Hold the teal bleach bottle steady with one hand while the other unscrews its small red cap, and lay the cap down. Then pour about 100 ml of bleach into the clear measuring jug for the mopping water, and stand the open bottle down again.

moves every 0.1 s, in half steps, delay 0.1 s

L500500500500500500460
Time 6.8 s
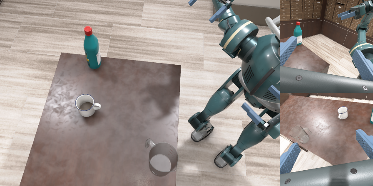C561 R561684444430549448446511583110e589709526 L595683353446507584584503554110e658745294

R491504498 L495504504495500504460
R480510497 L485510506483500510460
R453520492500502500500 L468520516463500522465
R426532489502504501500 L448532526442502534500
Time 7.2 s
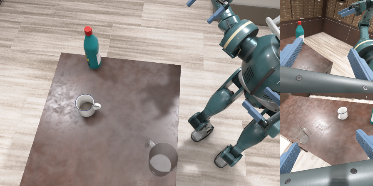C561 R558685444430549448446511584110e587710525 L593685354446512583584511553085e657745294

R402544487502504501500 L432542534425506543500
R390552487500506503500 L424548538414510548500
R396552489500506503500 L428546536416514545500
R414544491500506503500e376602412 L441538528431516535500e470472513
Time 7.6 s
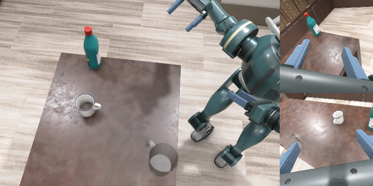C561 R538694441428549451449510586110e573720521 L579694362443538573575560528064e647737298

R426538492500506503500e411588418 L450532523441516528500e463464522
R423544499500508503500e449586439 L450532523438520526500
R408558509500510503500e469594444 L439536531424530528500
R397572510500512503500e494594465 L426546535414538528500
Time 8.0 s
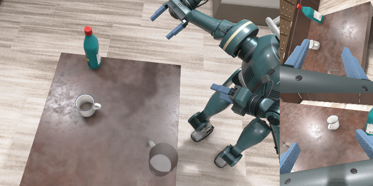C561 R521703440425547454452509587110e554739505 L568701367442557559561578485064e639728303

R394578515502514504500e511588478 L424548535409546524500
R402578524502516504500 L429546534413550519500
R409584531502516504500 L429544534415556513500
R414592541502518507500 L428544533417560507500
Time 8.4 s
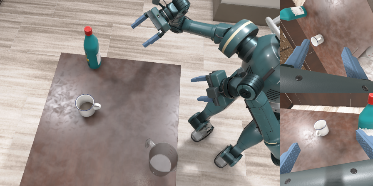C561 R500719444420546462461507592110e555758499 L552711374448578534533555423064e627716316

R426596552504520508500 L432540534422560501500
R436600562504522508500 L441534528432552497500
R442600564502522507500 L460524520452538497500
R443604559502522507500 L474514511473524500500
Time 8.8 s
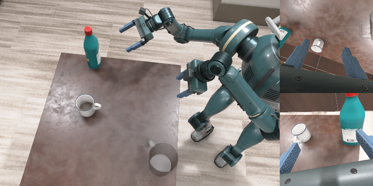C561 R484739455413543475473503596110e564776496 L539719380457590508496507400064e618705336

R441604551504518505500
R440604543504516505500 L497502500497502500500
R441598528502510504500
R448584513500506503500
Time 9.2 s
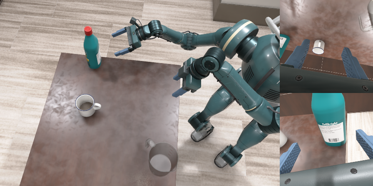C561 R471761465409540487486500599110e575787494 L537720381458591504489499401064e616704341

R462558501
R476534495 L500500500
R490514497
hold
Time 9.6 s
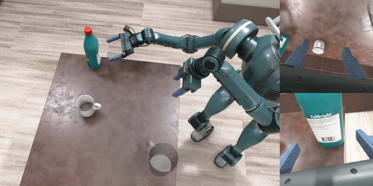C561 R464772466409539488487500599110e577791490 L537720381458591504489499401064e616704341

hold
R491500498
R477504498
R452508494
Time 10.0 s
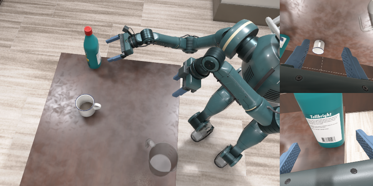C561 R463772466409539488487500599110e576791490 L537720381458591504489499401064e616704341

R434512491
R426514489
R427514490
R439512491
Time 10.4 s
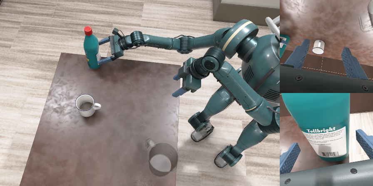C561 R449775464409539489488500599110e568787486 L537720381458591504489499401064e616704341

R450510493
R462508494
R474504495
R485502496
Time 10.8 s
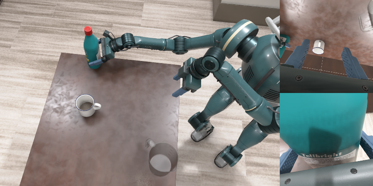C561 R440777463409539489488500599110e560782482 L537720381458591504489499401064e616704341

hold
hold
R502500501500500500491
hold
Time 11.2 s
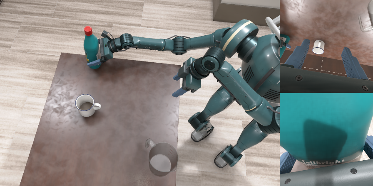C561 R438777463409539489488500599109e559781481 L537720381458591504489499401064e616704341

R500502500500500500491
hold
R498500499500500500491
hold
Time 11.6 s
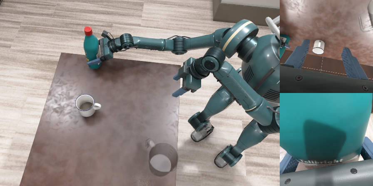C561 R438777463409539489488500599091e559781481 L537720381458591504489499401064e616704341

R501500498500500500491
hold
hold
R500500500
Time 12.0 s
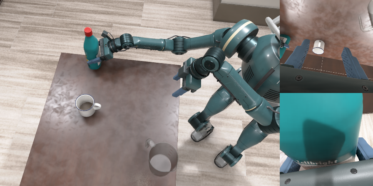C561 R438777463409539489488500599083e559781481 L537720381458591504489499401064e616704341

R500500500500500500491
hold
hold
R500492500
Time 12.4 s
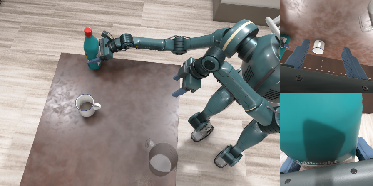C561 R438777463409539489488500599083e559781481 L537720381458591504489499401064e616704341

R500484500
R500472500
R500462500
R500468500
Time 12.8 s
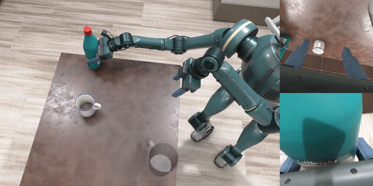C561 R438774463409539489488500599083e558781481 L537720381458591504489499401064e616704341

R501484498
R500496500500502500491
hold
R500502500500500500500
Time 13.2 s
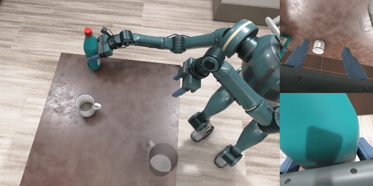C561 R438771463408539489489500599086e557779481 L537720381458591504489499401064e616704341

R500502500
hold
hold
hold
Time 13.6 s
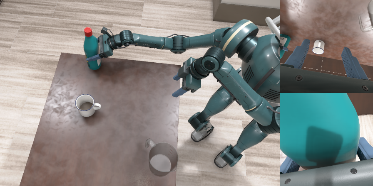C561 R438771463409539489488500599086e557779481 L537720381458591504489499401064e616704341

hold
R500500500500500500525
hold
hold
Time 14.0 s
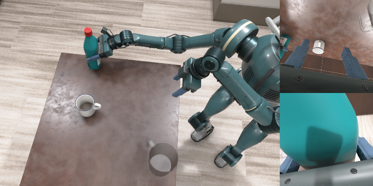C561 R438771463409539489488500599091e557779481 L537720381458591504489499401064e616704341

hold
hold
hold
hold
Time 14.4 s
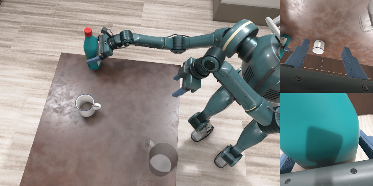C561 R438771463409539489488500599108e557779481 L537720381458591504489499401064e616704341

hold
R500514497
R501526496501500498500
R500534493
R500530493
R502520494
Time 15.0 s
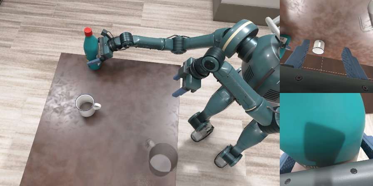C561 R438775462409540489488500599108e558780481 L537720381458591504489499401064e616704341

R501508498
hold
R500500500500500500491
R500500500
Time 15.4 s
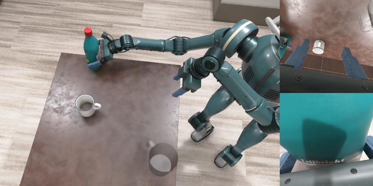C561 R439778461409540489488500599108e559781480 L537720381458591504489499401064e616704341

hold
R500500500500500500491
hold
R500500500500500500491
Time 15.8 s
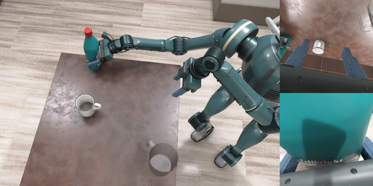C561 R439778462409539489488500599091e559781480 L537720381458591504489499401064e616704341

hold
R500500500500500500491
hold
hold
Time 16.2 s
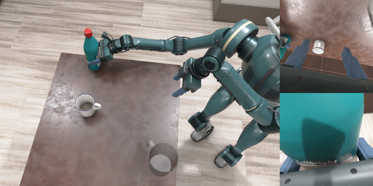C561 R439778462409539489488500599083e559781480 L537720381458591504489499401064e616704341

hold
R500500500500500500491
hold
hold
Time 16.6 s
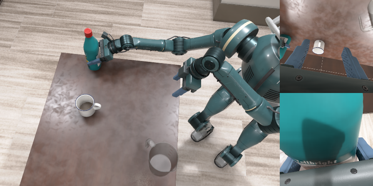C561 R439778462409539489488500599083e559781480 L537720381458591504489499401064e616704341

R500494500
R500484500
R500472500e494496495
R500462500
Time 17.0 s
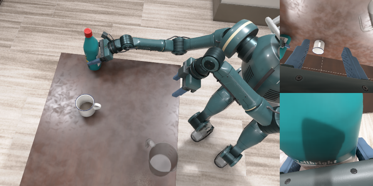C561 R439777461409540489488500599083e559781480 L537720381458591504489499401064e616704341

R501466498
R502474501
hold
hold
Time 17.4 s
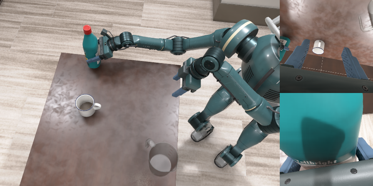C561 R438772461409540489488500599083e557780480 L537720381458591504489499401064e616704341

hold
R510494490502496501500
R520494477502492504500
R538494456504486505500
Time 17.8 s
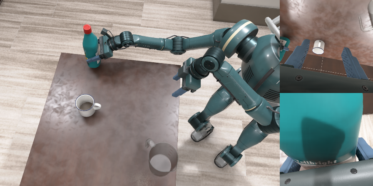C561 R439771461409539489487499599083e557780480 L537720381458591504489499401064e616704341

R553494440504480508500
R567490425507474510500
R573490417506470512500
R577490411507468510500
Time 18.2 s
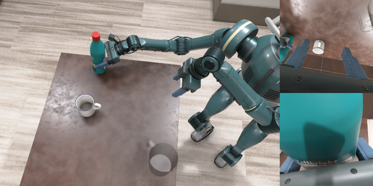C561 R449771449409535478474495597083e563785483 L537720381458591504489499401064e616704341

R576492412507468510500
R579490412508468513500
R579490412508468513500
R579490409509468512500
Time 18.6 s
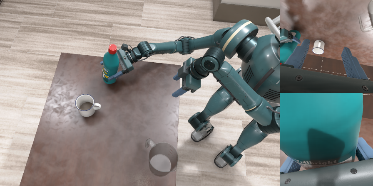C561 R465770431414530459454487588083e570789487 L537720381458591504489499401064e616704341

R577490411507468510500
R579492412506468512500
R580490410506468512500
R580492410509468512500
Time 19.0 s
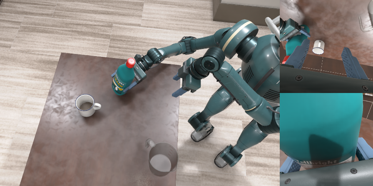C561 R481769412422526442437477574083e573790488 L537720381458591504489499401064e616704341

R581492413509468512500
R581492413506468512500
R579490415506470512500
R576492419507472510500
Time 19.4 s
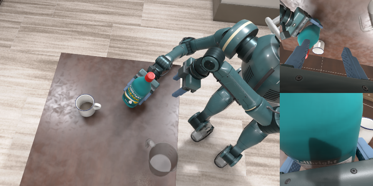C561 R497768394435524428425468557083e573790487 L537720381458591504489499401064e616704341

R567494431506474509500
R549494449504480508500
R530494470502488504500
R514496485
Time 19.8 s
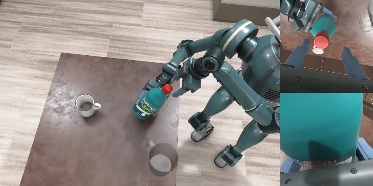C561 R511768379447523418418460542083e570791483 L537720381458591504489499401064e616704341

hold
hold
hold
hold
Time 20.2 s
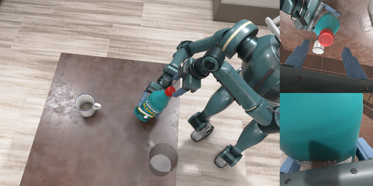C561 R512767377449524417417460540083e570791482 L537720381458591504489499401064e616704341

L497512500500500500495
L493526502
L486540505
L482548504
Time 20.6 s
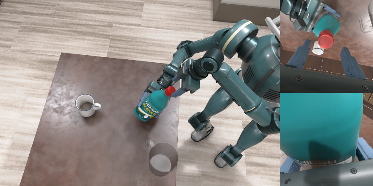C561 R512767377449524417417460540083e570791482 L536723381458591504489499401059e616705341

R502496501 L482544504
L486532502
L494516501
hold
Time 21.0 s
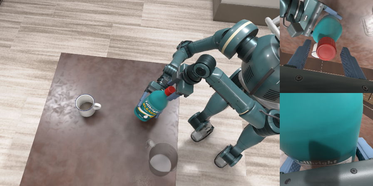C561 R512767378449524417417460540083e570791482 L533731382458591504489499401059e614710341

hold
L500498500500500500460
L500500500500500500460
L502500501500500500460
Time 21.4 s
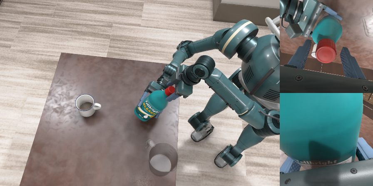C561 R512767378449524417417460540083e570791482 L533732382458591504489499401053e614710341

L502500501500500500460
L501498498500500500464
hold
hold
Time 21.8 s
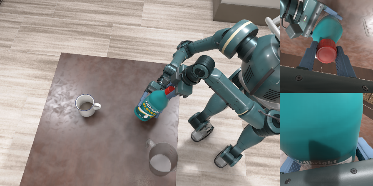C561 R512767378449524417417460540083e570791482 L533732382458591504489499401035e614710341

hold
hold
hold
hold
